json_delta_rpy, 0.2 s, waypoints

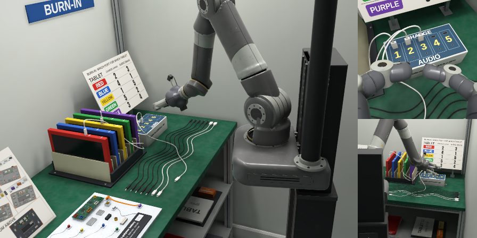R 525 -409 195, 73 -41 -54, -54 -83 -10, 13, tips 0 -19 158, 30 124 157, 0 17 160, -30 125 157. Base. Camera 108 1139 854, 19 -89 -41, -98 -18 -6

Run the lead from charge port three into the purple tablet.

{"arm": {"position": {"x": -33.5, "y": 44.8, "z": -2.6}, "rotation": {"roll": 8.6, "pitch": 7.8, "yaw": -8.9}, "thumb": {"thumb_x": 0.0, "thumb_y": 0.1, "thumb_z": 0.1}, "index": {"index_x": 0.0, "index_y": 0.4, "index_z": -0.4}, "middle": {"middle_x": 0.0, "middle_y": -0.2, "middle_z": 0.1}, "ring": {"ring_x": 0.0, "ring_y": 0.0, "ring_z": -0.2}}, "base": {"forward": 0.1, "left": 0.0, "turn_left": 0.0}}
